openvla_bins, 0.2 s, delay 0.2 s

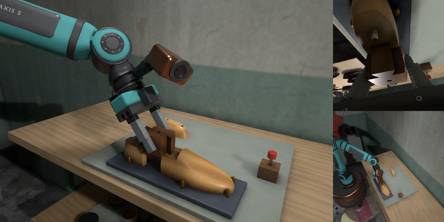R -17 65 503, 48 88 -3, 53 -27 80, 58. Base. Camera 1156, 3 -94 -33

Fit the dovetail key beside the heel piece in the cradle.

128 135 131 128 128 128 111 128 128 128
